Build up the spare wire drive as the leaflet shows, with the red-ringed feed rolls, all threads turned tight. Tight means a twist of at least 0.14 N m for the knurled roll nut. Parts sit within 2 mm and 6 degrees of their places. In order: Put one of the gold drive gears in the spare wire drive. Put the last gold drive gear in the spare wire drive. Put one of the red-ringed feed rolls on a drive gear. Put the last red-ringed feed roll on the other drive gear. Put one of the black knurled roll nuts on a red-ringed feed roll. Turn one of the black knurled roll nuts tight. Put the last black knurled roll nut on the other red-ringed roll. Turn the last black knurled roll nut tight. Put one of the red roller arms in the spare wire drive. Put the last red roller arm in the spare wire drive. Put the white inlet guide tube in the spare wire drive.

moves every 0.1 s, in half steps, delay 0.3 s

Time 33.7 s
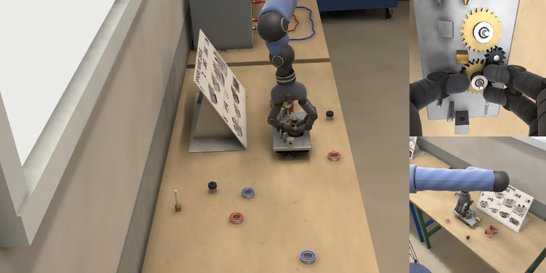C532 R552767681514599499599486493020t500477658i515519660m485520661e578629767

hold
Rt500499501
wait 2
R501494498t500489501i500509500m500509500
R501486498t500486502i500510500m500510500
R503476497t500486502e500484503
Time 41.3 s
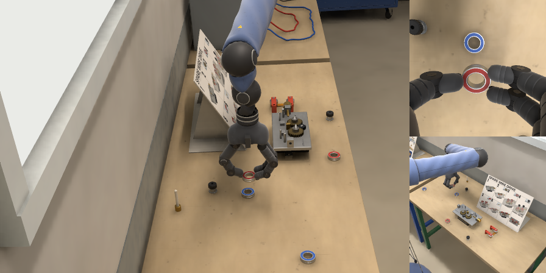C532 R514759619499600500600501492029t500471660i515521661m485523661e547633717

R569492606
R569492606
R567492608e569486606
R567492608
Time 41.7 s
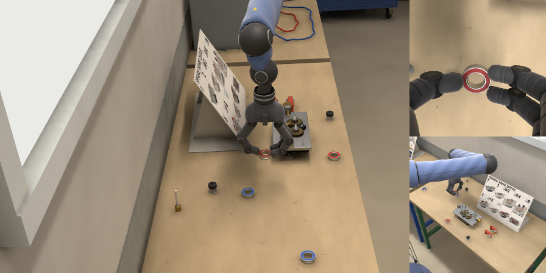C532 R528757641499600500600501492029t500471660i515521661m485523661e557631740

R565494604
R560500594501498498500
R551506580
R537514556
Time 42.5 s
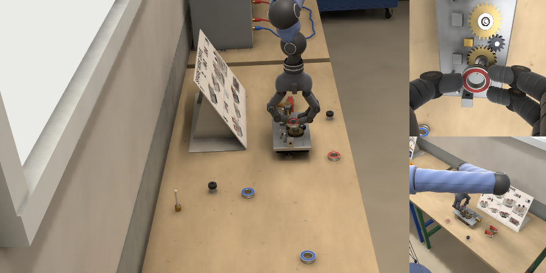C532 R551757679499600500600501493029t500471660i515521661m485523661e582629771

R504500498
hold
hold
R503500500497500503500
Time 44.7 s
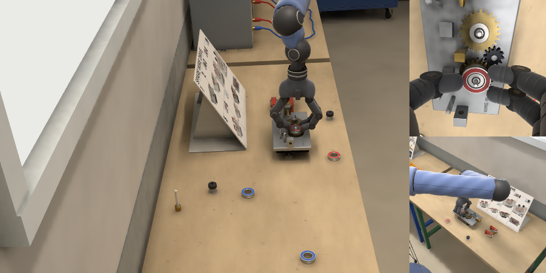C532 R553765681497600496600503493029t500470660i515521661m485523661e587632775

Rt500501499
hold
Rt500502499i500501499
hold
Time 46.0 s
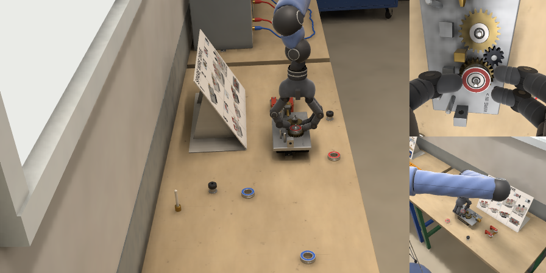C532 R553764681497600496600503493038t500469658i515529660m485529660e588632775

R511458493491494508500
R526464487482484516500e573488556
R542476480476472524500
R558492469476458530500
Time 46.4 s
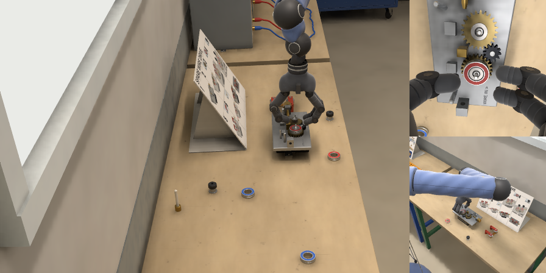C532 R553757681495600495600505494042t500467658i515531660m485532660e592629779

R571512459482448529500
R576532450499442517500
R574548446515442504500
R558552449525450494500
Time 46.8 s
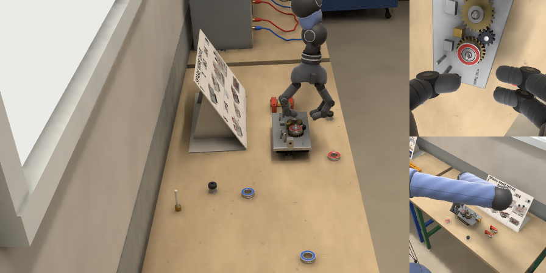C532 R560754676484597480598519511042t500467658i515531660m485532660e605629788

R547546461529462490500
R537536470530472485500
R528526478531480484500
R517514488527488486500
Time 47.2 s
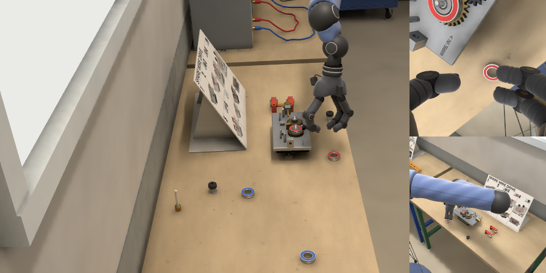C532 R575764666489598482583519552042t500467658i515531660m485532660e593639778

R508504493
hold
hold
R503498500
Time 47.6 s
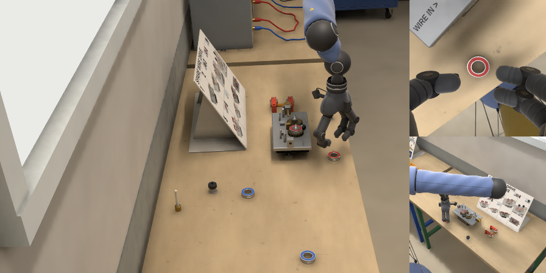C532 R580769663499600498577502564042t500467658i515531660m485532660e577641763

R501504498
R500516497
R500528497
R501536498
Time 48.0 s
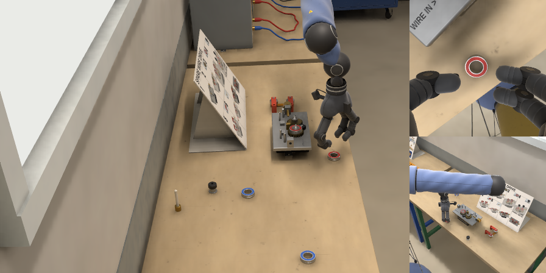C532 R580769663500600500576500565042t500467658i515531660m485532660e575642761

R501538498
R501534498
R501526498
R501516498
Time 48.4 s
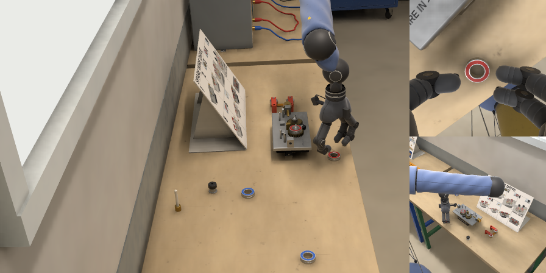C532 R580776663500600500576499565042t500467658i515531660m485532660e575646760

R504508498
hold
hold
hold
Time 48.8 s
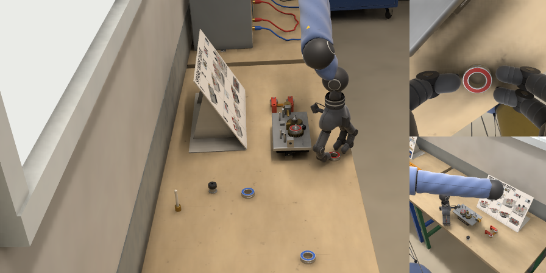C532 R580781663500600500576499565042t500467658i515531660m485532660e576649759

Rt500506500i500495500m500495500
hold
Ri500495500m500495500
Rt500498500i500495500m500495500
Ri500495500m500495500
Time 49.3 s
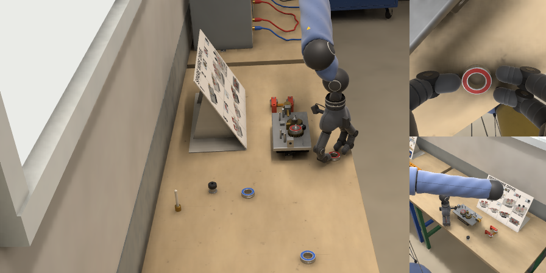C532 R580782663500600500576500565037t500470658i515529660m485529660e576649760

Ri500495500m500495500
Ri500495500m500501500
Ri500495500
Rt500503500i500499500m500499500
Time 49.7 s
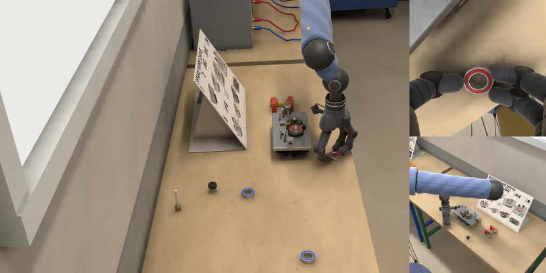C532 R580782663500600500576500565031t500470658i515523660m485524660e576649760

R500496497t500506499i500499499m500496499
Rt500508498i500497498m500494499
R503496497t500506498m500495498
R504496498i500495497m500494497
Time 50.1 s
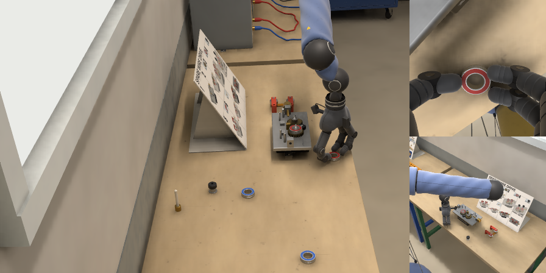C532 R580782663500600500576500565030t500470659i515521661m485523660e576649760

Rt500506497m500493497
R501494498
R501492498
R501488498
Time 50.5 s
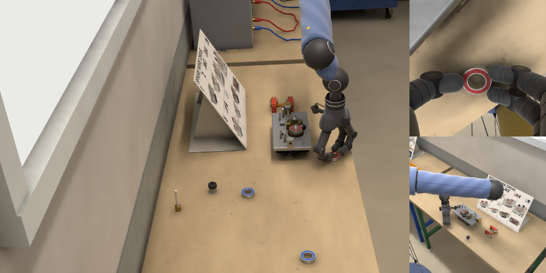C532 R580781663500600500576500565029t500471659i515521660m485523660e576649760

R501484498
R499470502500502500500
R495456509500506500500
R482440522500516500500t500508496i500495497e517454534
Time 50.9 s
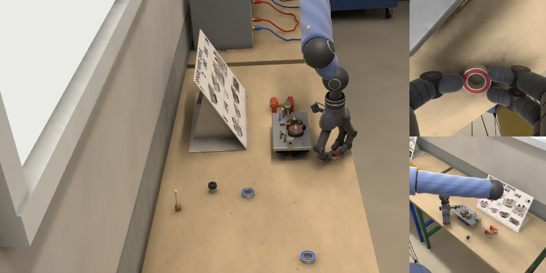C532 R580780663500600500576500564029t500471659i515521660m485523660e576648760

R471430536500526500500t500509496i500494497m500493497e526444544
R456424555500538500500t500510496i500493497m500492497e542438557
R445430569501548498500e553440565
R436444580501554498500e560450563
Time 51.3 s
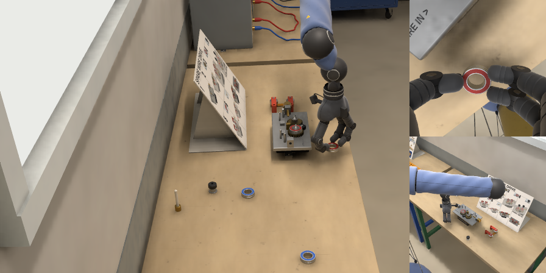C532 R577770666500600500581500558029t500471659i515521660m485523660e579639766

R432460581501558498500m500492496e559460558
R435480578500556500500
R443498567500548500500
R460512547502534501500
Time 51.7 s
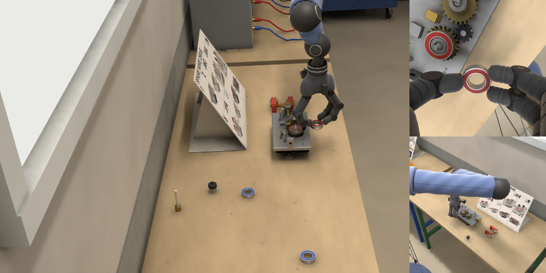C532 R565758681500600500596500526028t500471659i515521660m485523660e590629778

R476516530502522501500
R491514511
R499510502
R503504497
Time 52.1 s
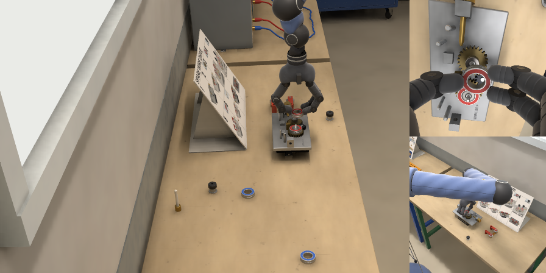C532 R554758694500600499600500495028t500471659i515521660m485523660e596628783

hold
hold
R504498498499500504500
R506502499497500507500
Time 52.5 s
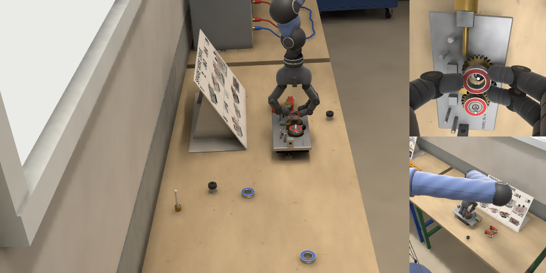C532 R553760696500600500600500493028t500471659i515521660m485523660e596629783

R506504502
R506506502497500503500
R501506498497500503500
R503506497
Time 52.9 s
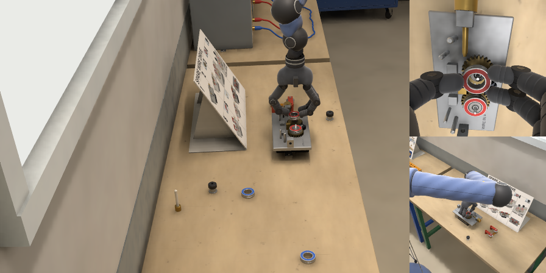C532 R554761696497600498600503493028t500471659i515521660m485523660e599630784

R503506497
R503506497
R501504498
R501504498
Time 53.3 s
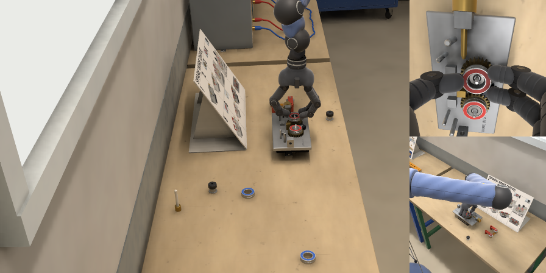C532 R554763696496600497600504493028t500471659i515521660m485523660e600631785

hold
hold
hold
Rt500505497i500497498m500496498
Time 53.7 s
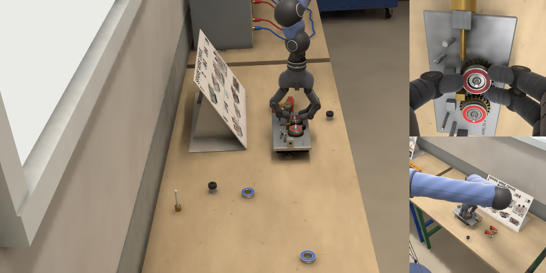C532 R554765696496600497600504493028t500471659i515521660m485523660e600631785

Rt500501500i500499500m500499500
Rt500498500i500502500m500502500
Rt500497500i500503500m500503500
Rt500495500i500505500m500505500
Rt500499500i500506500m500505500
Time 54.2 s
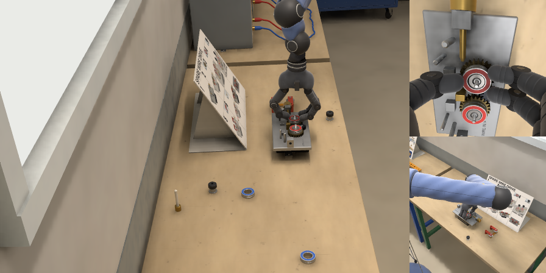C532 R554765696496600497600504493029t500471659i515521660m485523660e600631785

Rm500503500
hold
Rt500502500
hold
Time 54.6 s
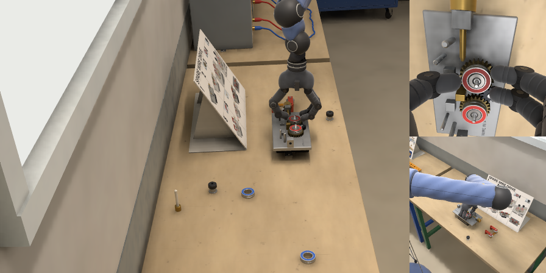C532 R554765696496600497600504493037t500468659i515527660m485528660e600631785

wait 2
R503494497
R503488497
R503474497
R501458498e507478508
R501444498e507470508
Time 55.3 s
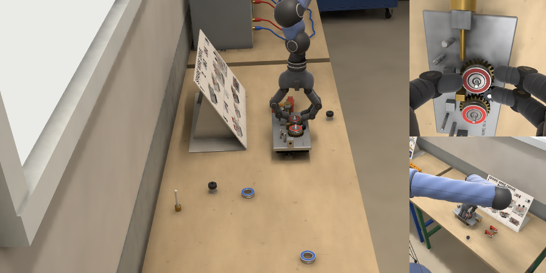C532 R554764696496600497600504493036t500470659i515528660m485528661e600631785

R503436500
R503440500
R501454498
R503474497
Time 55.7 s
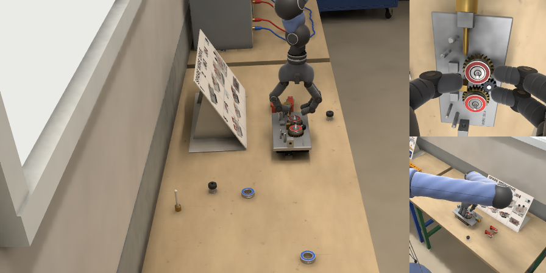C532 R554755696495600497600504493036t500470659i515528660m485528661e602626787

R501488498
hold
hold
hold
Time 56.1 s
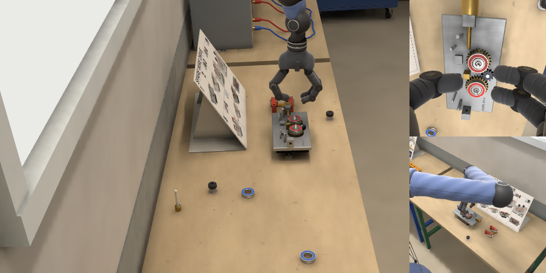C532 R554748696495600497600504493036t500470659i515528660m485529661e603623787

Rt500498502i500503502m500502502
Rt500487511i500516512m500515512
Rt500464519i500538519m500538519
Rt500451516i500547516m500548515
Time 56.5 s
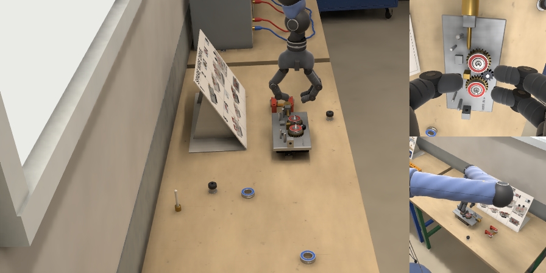C532 R554748696496600497600504493037t500470660i515529661m485529661e603623787

Rt500457506i500540506m500541506
Rt500476500i500522500m500522500
Rt500486497i500513498m500514498
hold
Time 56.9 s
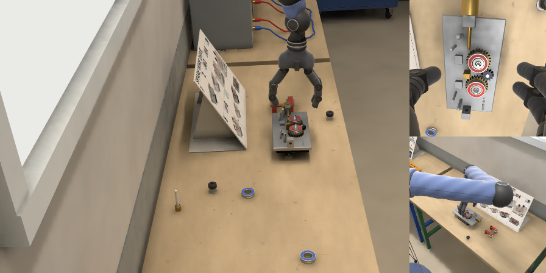C532 R554748696496600497600504493133t500422679i515577680m485577680e602623787

Rm500504499
hold
R503494497t500509500i500491500m500491500
R503490497t500513500i500488500m500488500
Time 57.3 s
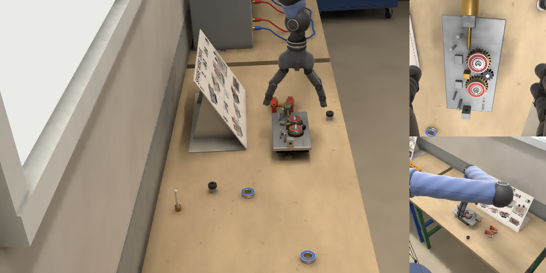C532 R554748696496600497600504493152t500408677i515590678m485591678e602623787

R504484498500498500500t500512500i500489500m500489500
R509478502501494498500t500509499i500490499m500490499
R517480508500484503500t500507500i500489500m500489500
R526488518498470509500t500506500i500489500m500489500
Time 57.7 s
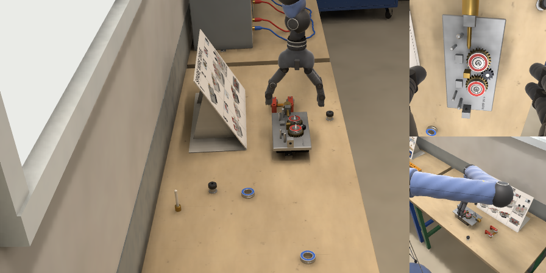C532 R554747696496600497600504493139t500419677i515580679m485580679e603623787

R537500527495460516500t500506500i500488500m500489500e588488550
R545512531490454522500t500507500i500489500m500489500e620494558
R546518532487450528500t500507500i500489500m500489500e652504566
R545520533489450532500t500508500i500488500m500489500e663506559
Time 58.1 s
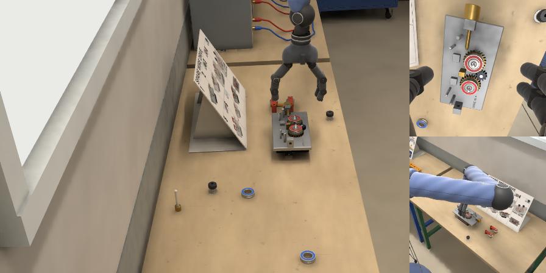C532 R559744700491599494599510512115t500428677i515565678m485566678e613621793

R545518531494452533500t500509500i500488500m500489500
R545520531498454534500t500509500i500488500m500488500
R548522536506448531500t500509500i500488500m500488500
R554528541518442522500t500509500i500488500m500488500
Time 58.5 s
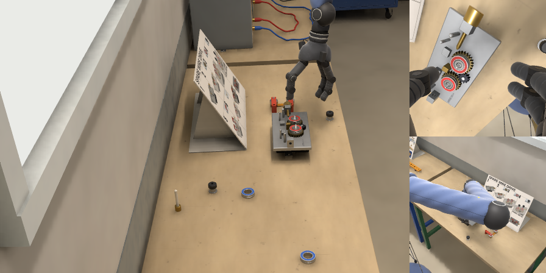C532 R567749706475595483584530545092t500438677i515551678m485552678e641621804

R554532541529438508500t500509500i500488500m500488500
R552536537535438492500t500511500i500488500m500488500
R543538532535444479500t500512500i500494500m500488500
R536536526531452471500t500512500i500494500m500494500
